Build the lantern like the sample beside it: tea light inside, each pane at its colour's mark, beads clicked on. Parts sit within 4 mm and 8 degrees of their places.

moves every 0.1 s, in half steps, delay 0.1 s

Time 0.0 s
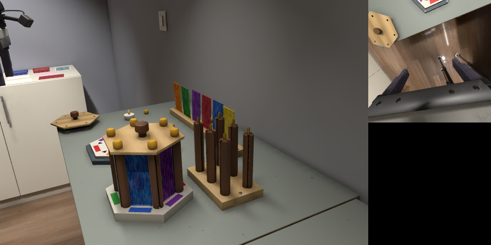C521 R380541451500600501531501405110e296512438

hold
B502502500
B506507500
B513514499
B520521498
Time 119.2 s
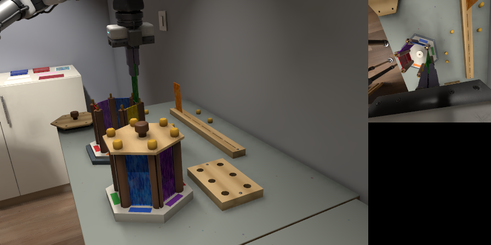C521 R462544461497599510591499541001e388488500

R495520511485500493500
R498544506491500496500
R499570504
R499588502
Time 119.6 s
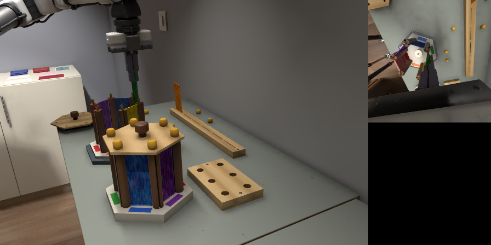C521 R461550463501600501591499541001e382495504

R500592500
R500582500
R500564500
R500536500
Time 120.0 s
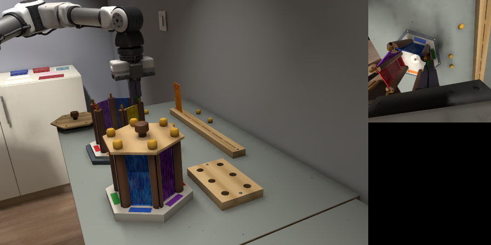C521 R462569464501600501591499541001e383505506

R500514500
hold
hold
R500500500500500500521
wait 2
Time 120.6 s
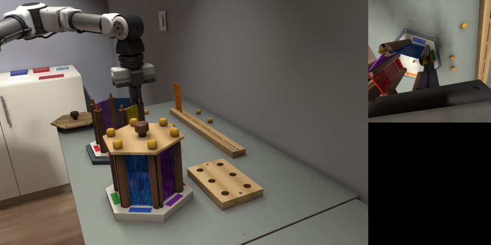C521 R462571464501600501591499541001e383505506

hold
hold
hold
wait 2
R500480500
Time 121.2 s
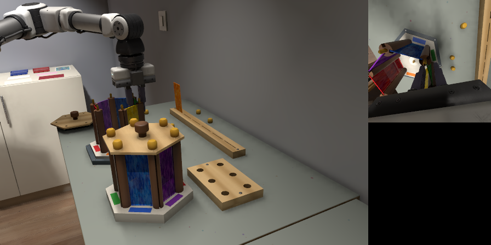C521 R462571464501600501591499541022e383505506

R500458500
R501440503
R505434508
R515426529
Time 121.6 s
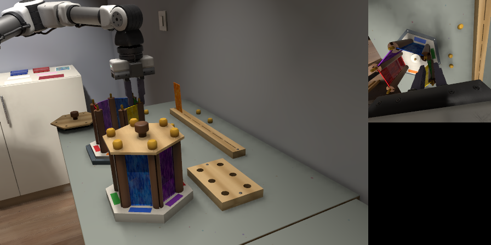C521 R461564464501600501591499541022e382502506

R524426551
R536444576
R544468590
R545492599
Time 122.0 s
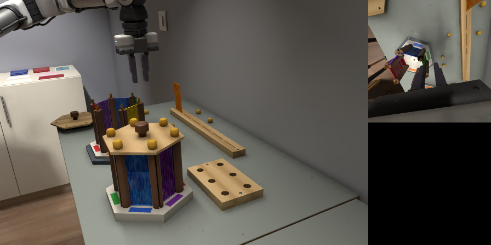C521 R467549476501600501591499541022e383497504

R546504602500500500500
R546514602
R547520600
R547522600
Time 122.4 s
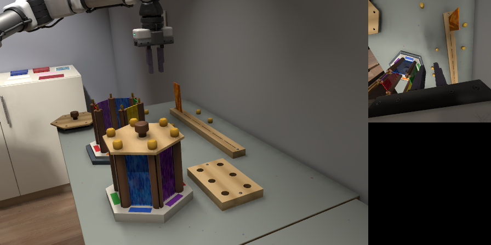C521 R477549497500600500591500541022e389500504

R545522599
R545528599502500501500
R543536592
R531548566
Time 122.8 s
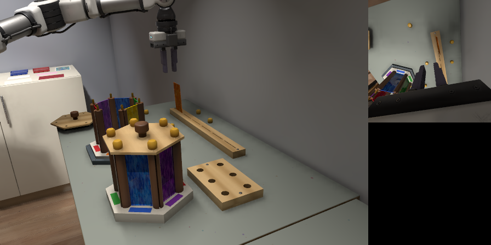C521 R485553515500600500591500541022e397504502

R518552538
R508536517
hold
hold
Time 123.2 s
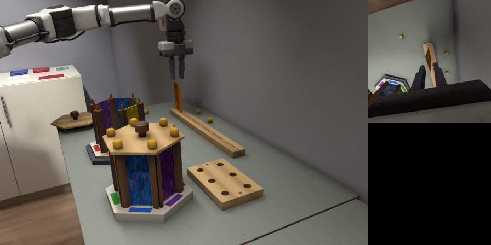C521 R489562524499600500591501541022e404509501

hold
R501524498
R499548497
R499562497498500499500
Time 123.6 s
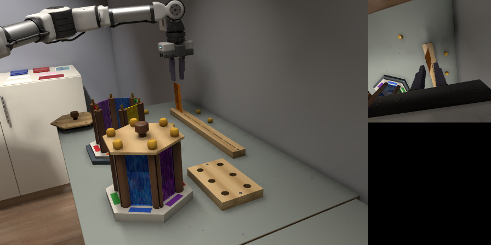C521 R490564524500600500591500541022e403509501

R498554499
R500532500
R500512500
hold
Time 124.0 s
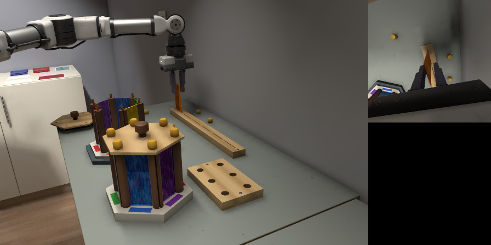C521 R490574524500600500591500541022e403515502

R500500500500500500495
hold
hold
hold
R500500500500500500495
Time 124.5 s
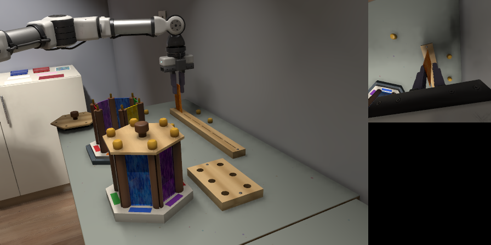C521 R490574524500600500591500541017e403515502

hold
R500500500500500500497
hold
R500500500500500500497
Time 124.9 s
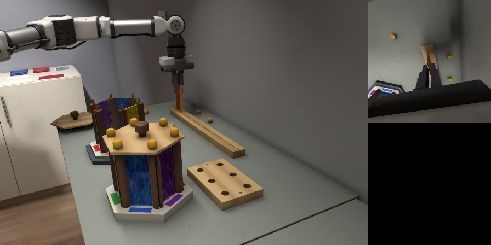C521 R490574524500600500591500541007e403515502

hold
R500500500500500500497
hold
hold
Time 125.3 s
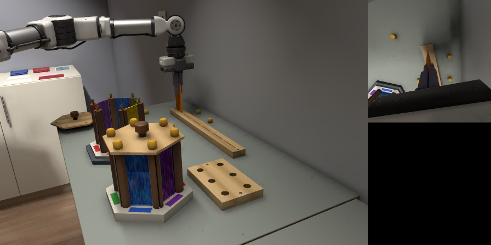C521 R490574524500600500591500541001e403515502

R500480500
R498458499500498500500
R495432490502488501500
R488420478503478502500
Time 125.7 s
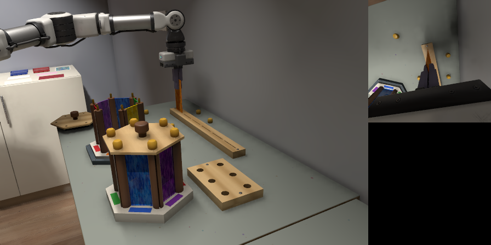C521 R489569524500600500590500543001e403513502

R480414458503472502500
R470420440501470503500
R463430426501470503500
R458442418502470504500
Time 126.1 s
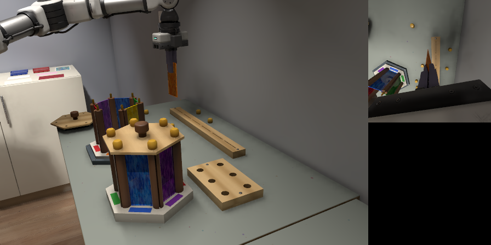C521 R484552514499600501580500560001e398503502

R455450411502468504500
R455456408501468503500
R454462406499470504500
R454466406499470504500
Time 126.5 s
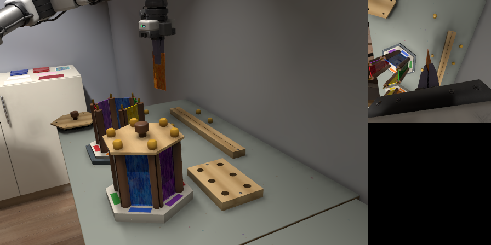C521 R474541493496600503563500578001e388492502

R454468406502470504500
R453468403502468504500
R452470402501468503500
R452472402499470504500e492484495
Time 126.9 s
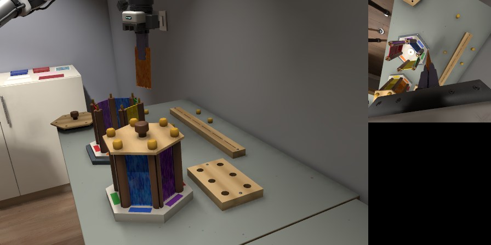C521 R466535476493600504547500588001e385486500

R452474402499470504500e501498498
R453478403501470503500e504488493
R452488402501468503500e509490494
R454502406501470503500e518502498
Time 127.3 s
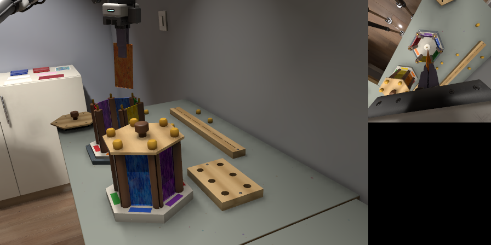C521 R454530454491600503524499597001e384481498

R466526430499476504500e519510500
R481540459501482503500e512508500
R492532483499490502500
R497514493
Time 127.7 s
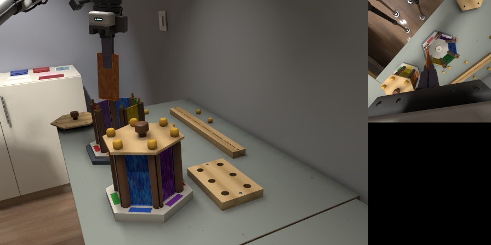C521 R450536444489599503511499599001e386483498

hold
R501500498500500500500
hold
hold
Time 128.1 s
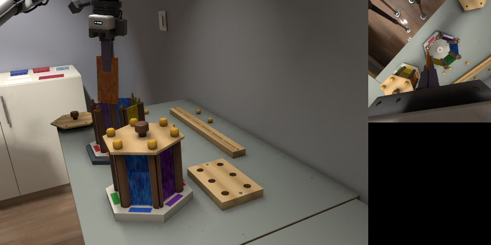C521 R449536444488599502510499599001e387483499

R502504501
R503508499
R501512498
R500512500
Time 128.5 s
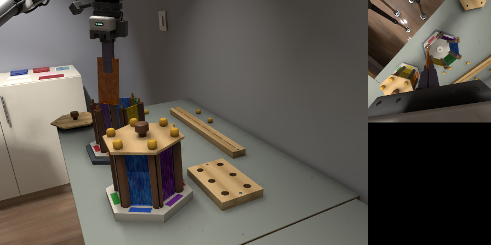C521 R450538443488599502510499599001e387484499

R499512502
R500510500
R500510500
R500510500
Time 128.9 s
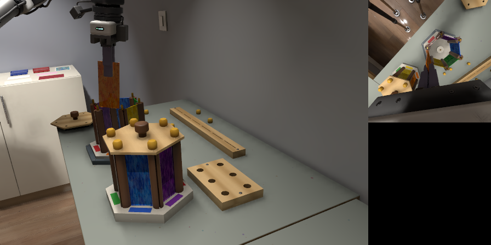C521 R450540443488599502510499599001e387484499

R503508499
R506506499
R506506499
R502508501
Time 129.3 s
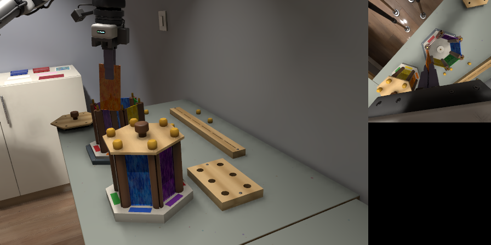C521 R451542443488599502510499599001e388485499

R499508502
R499508502
R500506500
hold
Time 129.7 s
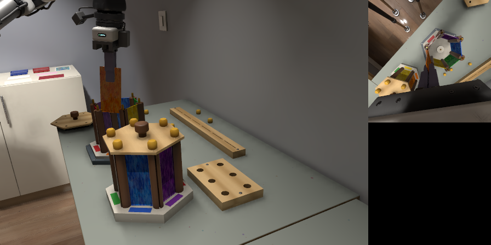C521 R450543444488599502510499599001e388486499

hold
hold
R493504500500500493500
R487508501498500484500
R484512502498500482500
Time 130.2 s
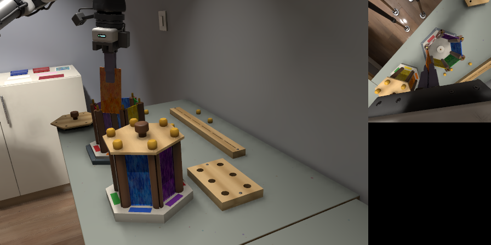C521 R450544443490599502510499599001e387486500

R486522503498500484500
R493546500498500492500
R497572501
R500588500
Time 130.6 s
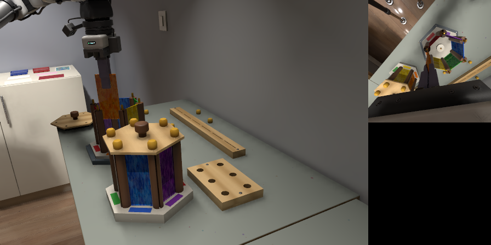C521 R447549444501600500510499599001e380490503

R502592501
R500580500
R500562500
R500534500
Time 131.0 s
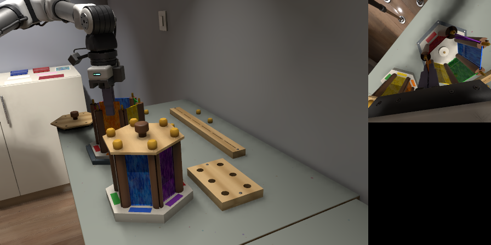C521 R448567444500600500510500599001e383497505

hold
hold
R500502500500500500521
hold
hold
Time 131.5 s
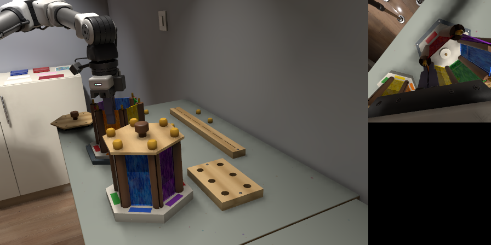C521 R448571444501600500510500599001e383499505

hold
hold
R500498500
hold
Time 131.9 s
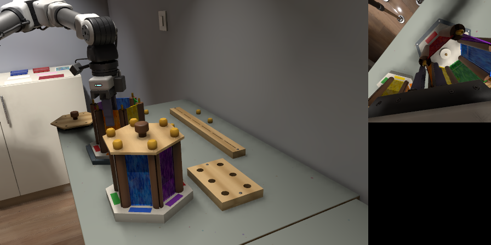C521 R448571444501600500510500599022e383499505

hold
hold
R500480500
R500460500
R499444502500504500500
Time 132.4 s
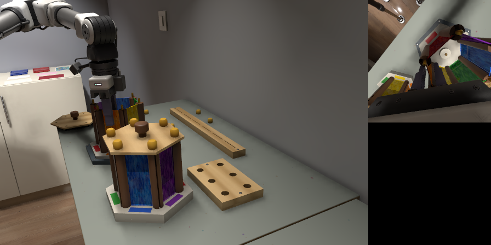C521 R448570444500600500510500599022e383498505

R493438507500510500524
R473434523500516500500
R448440543500522500500
R429464559500528500500
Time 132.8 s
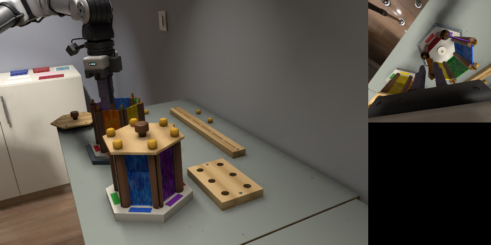C521 R444556447501600500518500598022e372493505

R419492566500528500500e379540507
R416512570499528502500
R419520574499528502500
R424524577500528500500
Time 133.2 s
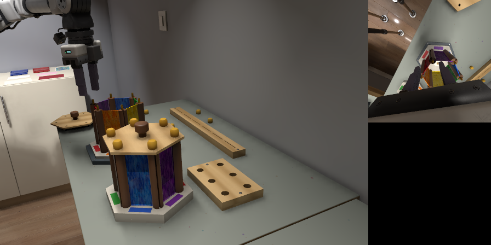C521 R429554459501600500535500594046e353500506

R428526582502528501500
R433526585502528501500
R439526589500528500500
R446526594500528500500
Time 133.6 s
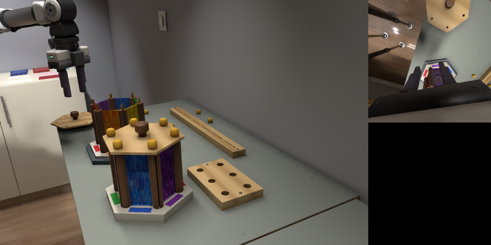C521 R413559478501600500555500583046e324514498

R451526597502528501500
R457528599501528503500
R460532598502528501500
R465544594500528500500
